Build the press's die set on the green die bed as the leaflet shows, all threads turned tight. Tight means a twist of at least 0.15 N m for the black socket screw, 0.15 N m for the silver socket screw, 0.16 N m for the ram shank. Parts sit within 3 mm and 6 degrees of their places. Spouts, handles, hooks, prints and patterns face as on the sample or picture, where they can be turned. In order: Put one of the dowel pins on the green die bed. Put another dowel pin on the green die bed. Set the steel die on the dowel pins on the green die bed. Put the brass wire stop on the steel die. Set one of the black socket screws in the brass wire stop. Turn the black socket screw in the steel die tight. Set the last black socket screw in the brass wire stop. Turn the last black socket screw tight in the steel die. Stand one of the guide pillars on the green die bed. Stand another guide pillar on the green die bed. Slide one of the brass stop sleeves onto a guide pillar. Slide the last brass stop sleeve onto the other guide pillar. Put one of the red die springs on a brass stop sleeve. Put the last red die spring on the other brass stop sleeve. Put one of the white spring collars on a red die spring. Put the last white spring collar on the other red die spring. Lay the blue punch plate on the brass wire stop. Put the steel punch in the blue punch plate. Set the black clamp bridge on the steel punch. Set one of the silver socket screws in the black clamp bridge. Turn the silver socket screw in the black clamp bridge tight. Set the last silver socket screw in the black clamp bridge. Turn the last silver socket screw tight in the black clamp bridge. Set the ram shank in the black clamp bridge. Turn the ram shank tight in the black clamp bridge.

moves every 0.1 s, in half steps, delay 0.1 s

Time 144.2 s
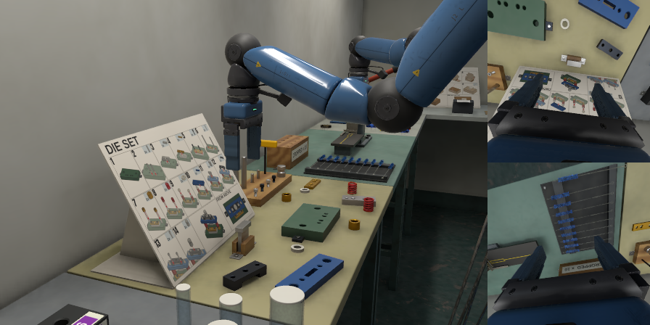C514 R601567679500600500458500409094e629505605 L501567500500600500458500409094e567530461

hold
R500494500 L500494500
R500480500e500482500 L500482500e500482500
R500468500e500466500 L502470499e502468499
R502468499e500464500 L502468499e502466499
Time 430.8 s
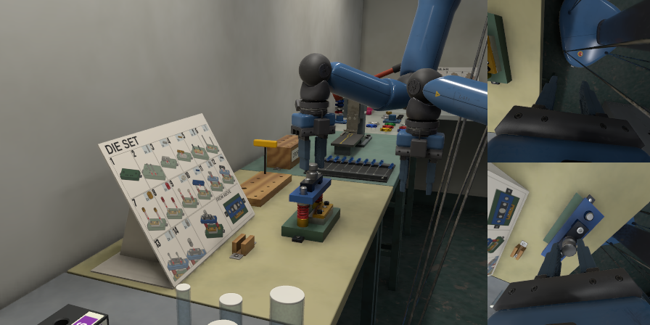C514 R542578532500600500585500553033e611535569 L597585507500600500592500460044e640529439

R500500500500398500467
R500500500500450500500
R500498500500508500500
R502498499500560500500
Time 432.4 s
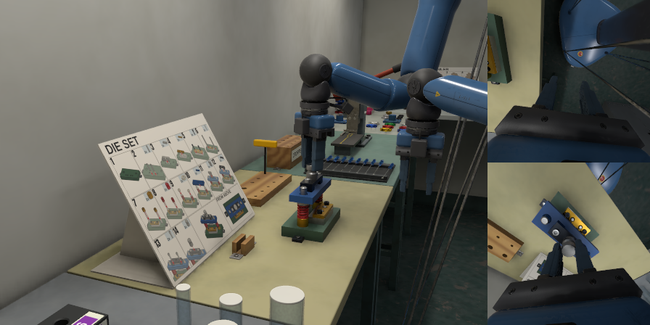C514 R542578532500600500542500409027e611535569 L597585507500600500592500460044e640529439

R497500499500614500500
R500500500500616500500
R501500502500616500500
R502500499500614500500
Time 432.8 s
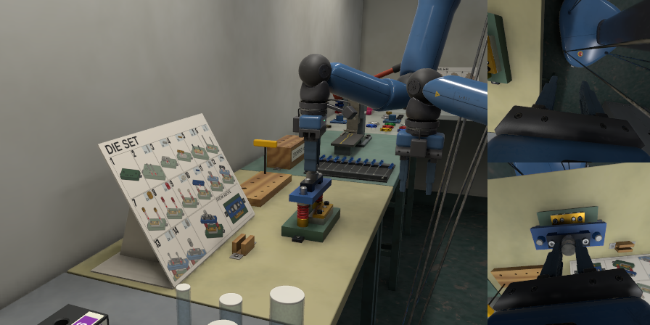C514 R542578532500600500459500409028e611535569 L597585507500600500592500460044e639529439

R502500499500606500500
R499500498500568500500
hold
hold
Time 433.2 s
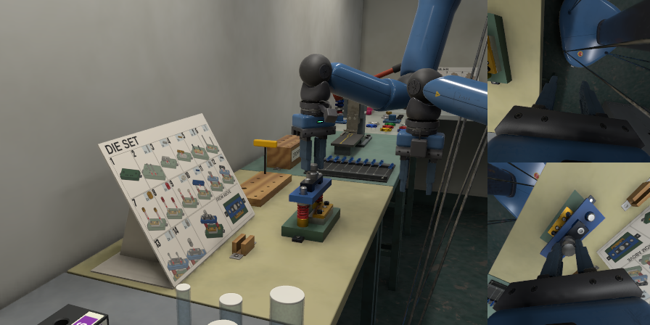C514 R542578532500600500410500457027e611535569 L597585507500600500592500460044e639529439

hold
R500500500500540500500
R500500500500572500500
R500500500500554500500
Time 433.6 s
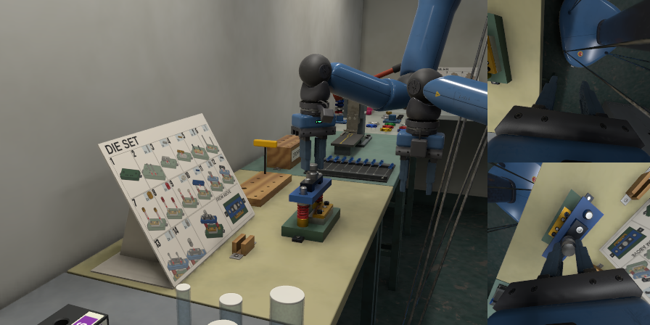C514 R542578532500600500405500469027e611535569 L597585507500600500592500460044e640529439

hold
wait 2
R498500501500502500513
hold
hold
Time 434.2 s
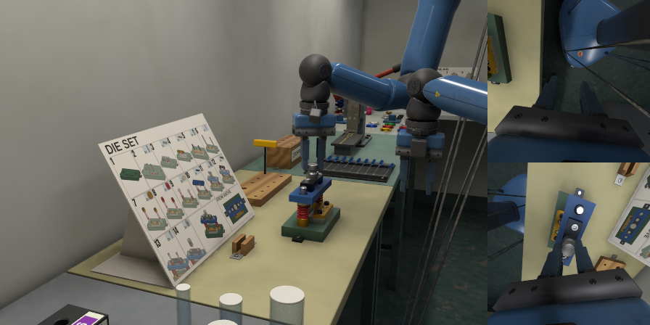C514 R542578532500600500400500492027e611535569 L597585507500600500592500460044e640529439

hold
R500500500
hold
R502488499
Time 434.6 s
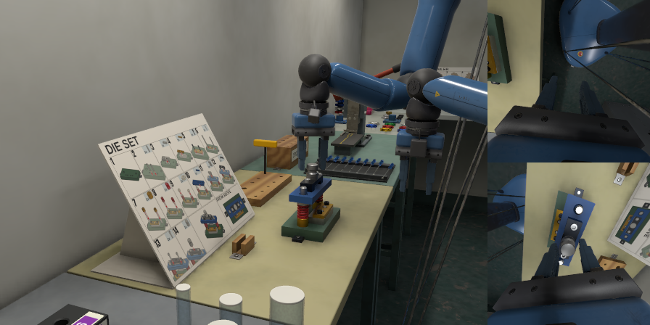C514 R542578532500600500400500493040e611535569 L597585507500600500592500460044e639529439

R501468502
R502460518
R503470540
R505486565
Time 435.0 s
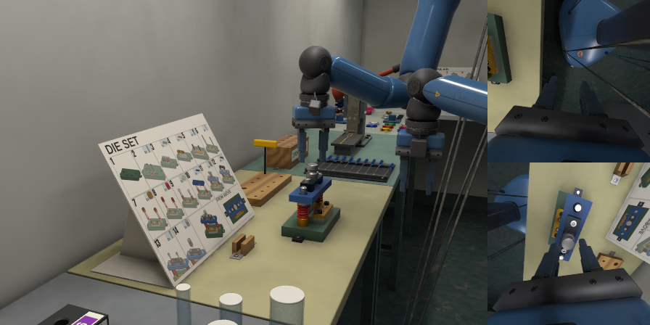C514 R542572533500600500400500493040e610535569 L597585507500600500592500460044e639529439

R506502590
R508510605
R508514610
R506514606
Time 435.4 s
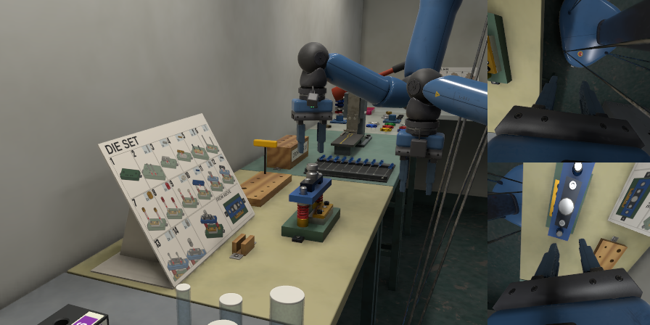C514 R543572552500600500400500493040e616537575 L597585507500600500592500460044e640529439

R506516597
R505518577
R502518550
R501512528
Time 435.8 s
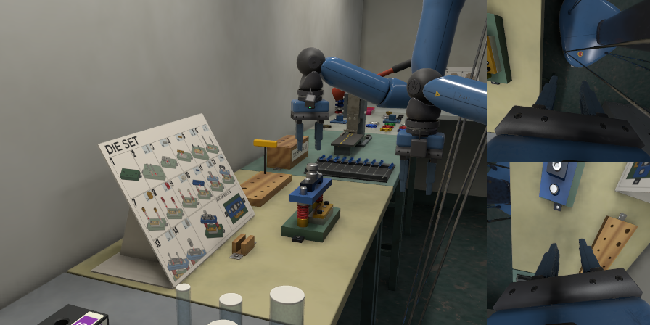C514 R545575573500600499400500493040e622538579 L597585507500600500592500460044e640529439

R500506512
hold
hold
hold
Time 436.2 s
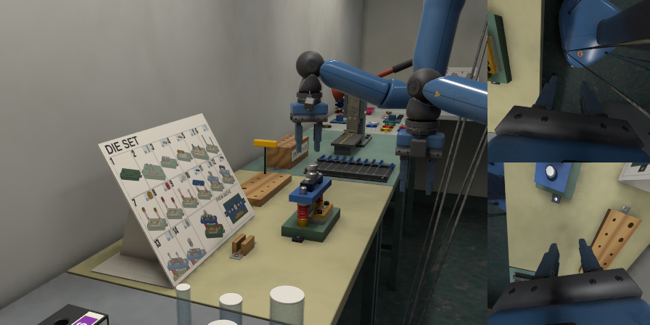C514 R545577577500600500400500493040e622538579 L597585507500600500592500460044e640529439

hold
hold
hold
hold
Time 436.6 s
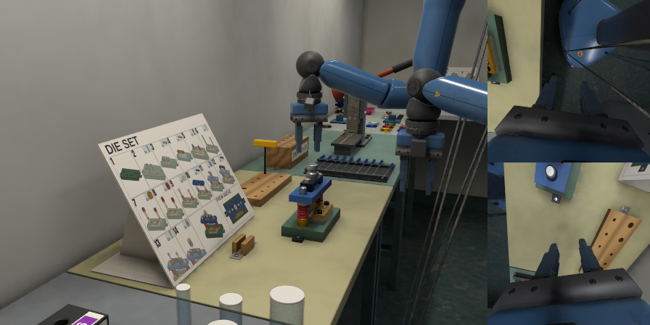C514 R545577577500600500400500493040e622538579 L597585507500600500592500460044e639529439

hold
hold
hold
hold
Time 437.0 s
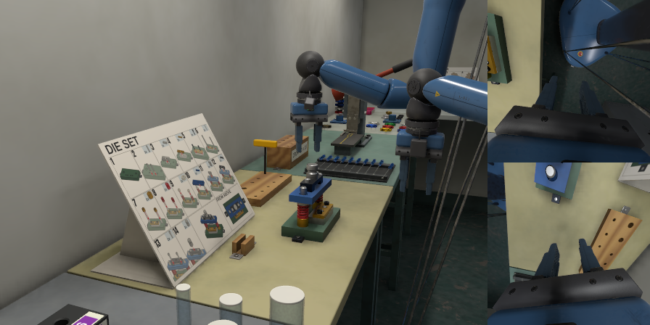C514 R545577577500600500400500493040e622538579 L597585507500600500592500460044e639529439

done
